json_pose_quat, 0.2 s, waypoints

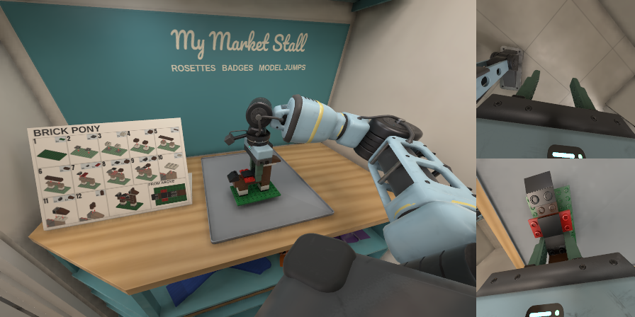R 458 -410 963, 0 -1 -100, 89 -46 0, 31. L -33 294 260, -32 0 -95, 1 100 0, 60. Base. Head -45 31. Camera 194 -63 1285, 61 -61 -52, -71 -71 0
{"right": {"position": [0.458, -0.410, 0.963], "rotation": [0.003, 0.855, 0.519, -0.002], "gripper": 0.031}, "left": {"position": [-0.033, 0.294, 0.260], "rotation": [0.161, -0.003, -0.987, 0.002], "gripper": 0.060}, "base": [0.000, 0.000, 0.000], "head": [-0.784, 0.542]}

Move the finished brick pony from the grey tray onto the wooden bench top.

{"right": {"position": [0.442, -0.477, 0.967], "rotation": [0.004, 0.855, 0.519, -0.004], "gripper": 0.000}, "left": {"position": [-0.033, 0.293, 0.260]}}
